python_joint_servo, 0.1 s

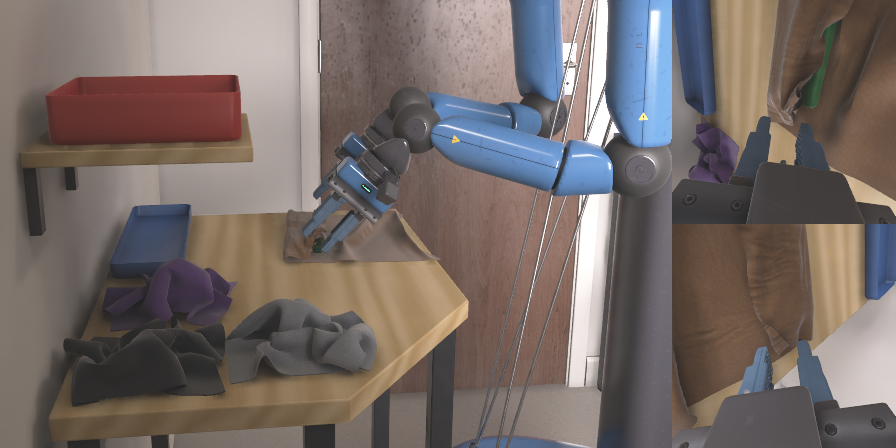R joints -23 -17 120 -21 -66 -59, 455 -137 37, 66 -7 -74, 74 -8 67, 28. L joints -18 -11 115 -9 -64 -77, 499 108 39, 66 -8 -75, -74 8 -67, 28. Torso joints 681. Base. Camera 638 1354 402, -13 -96 -27, -99 13 0
right.servo_j([-0.395, -0.299, 2.099, -0.358, -1.158, -1.037])
right.gripper.move(0.028)
left.servo_j([-0.323, -0.187, 2.011, -0.155, -1.109, -1.342])
left.gripper.move(0.028)
torso.move(0.681)
base.move(0.000, 0.000, 0.000)

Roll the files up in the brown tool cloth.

right.servo_j([-0.397, -0.301, 2.108, -0.348, -1.180, -1.042])
left.servo_j([-0.328, -0.193, 2.020, -0.157, -1.122, -1.338])
